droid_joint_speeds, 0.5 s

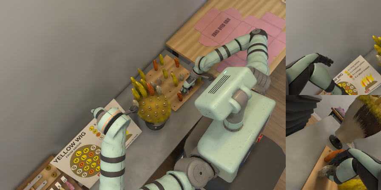R joints 34 77 -48 130 87 -46 -5, 358 -185 63, 1 4 -100, 31 95 4, 14, tips 13 29 103, 19 55 104, 5 56 104. L joints 131 92 -66 108 146 -124 92, 419 274 540, 0 0 -100, -100 0 0, 81, tips 13 10 103, 18 -89 104, 3 -90 105. Torso joints 190. Base. Camera 93 340 1302, 34 -26 -91, -78 -61 -12

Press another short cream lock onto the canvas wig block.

[0.15, 0.14, 0.08, 0.14, 0.20, -0.09, 0.14, 1.00, 0.001, 0.002, -0.001, 0.000, -0.005, -0.001, 0.001, -0.006, -0.002, 0.00, 0.00, 0.00, 0.00, 0.00, 0.00, 0.00, 0.00, 0.000, 0.000, 0.000, 0.000, 0.000, 0.000, 0.000, 0.000, 0.000, 0.000, 0.000, 0.000, 0.000]
